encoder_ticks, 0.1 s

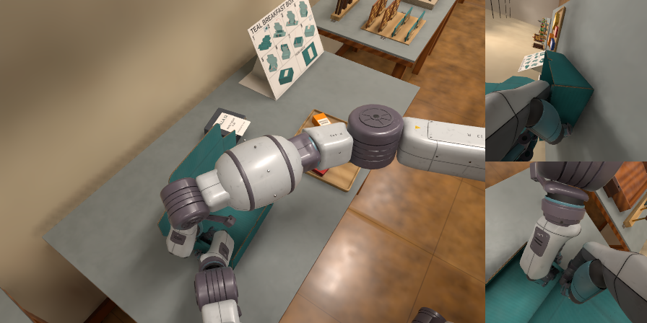R joints 107 -15 -89 54 67 -82 -39, 760 306 104, 40 -55 -73, -11 76 -64, 0, tips 21 50 152, 30 65 155, 6 63 154. L joints 50 62 -38 110 61 -34 -55, 729 317 28, 65 16 -74, -24 97 0, 3, tips 22 -47 152, 29 -71 153, 6 -71 153. Torso joints 445. Base. Camera 375 533 942, 42 -45 -79, -73 -68 1
3263,1876,1038,2666,2805,1118,1604,0,21,50,152,30,65,155,6,63,154,2618,2756,1615,3300,2748,1656,1418,3,22,-47,152,29,-71,153,6,-71,153,445,0,0,2048

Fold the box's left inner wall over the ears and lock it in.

3259,1873,1037,2660,2803,1121,1602,0,21,52,152,30,63,155,6,63,154,2619,2754,1613,3297,2751,1654,1416,0,23,-74,140,29,-53,146,7,-63,150,445,0,0,2048
